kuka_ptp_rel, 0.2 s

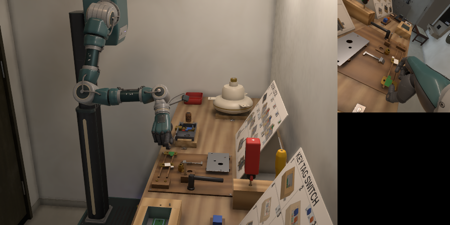R joints -10 26 6 103 -13 -85 95, 399 -432 39, 20 -3 -98, 0 -100 3, 23, tips 16 20 106, 17 73 107, 6 44 74, -9 40 66, -21 39 60. Torso joints 891. Base. Camera 611 -1783 693, -15 93 -35, 99 15 -2

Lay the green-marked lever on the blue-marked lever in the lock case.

PTP_REL {A1 0.00, A2 -0.11, A3 -0.10, A4 -0.19, A5 -0.14, A6 0.17, A7 0.12}
GRIP(23.5)
